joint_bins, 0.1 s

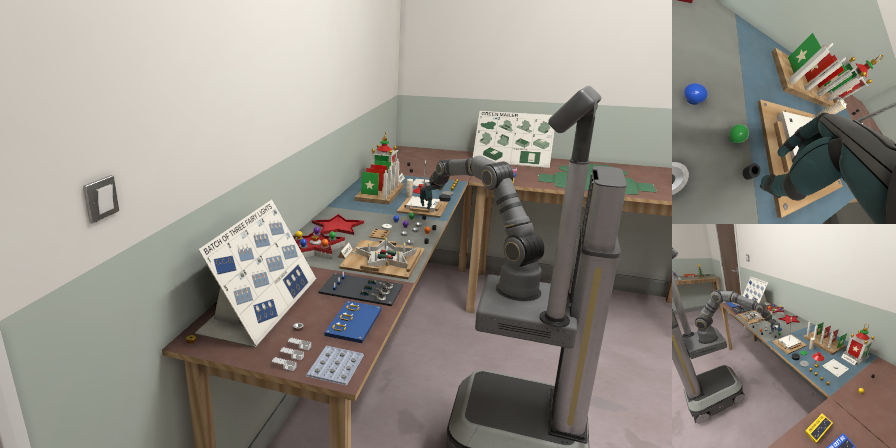R joints 40 29 -6 77 5 37 -2, 475 -390 842, 0 0 -100, 71 -71 0, 17, tips 13 19 105, 13 60 105, 5 36 62. Torso joints 349. Base. Camera 28 1827 1640, 33 -87 -37, -93 -36 -1

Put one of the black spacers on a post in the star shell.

127 130 128 132 128 122 129 52 128 128 128 128 128 128 128 128 128 128 128 128 128
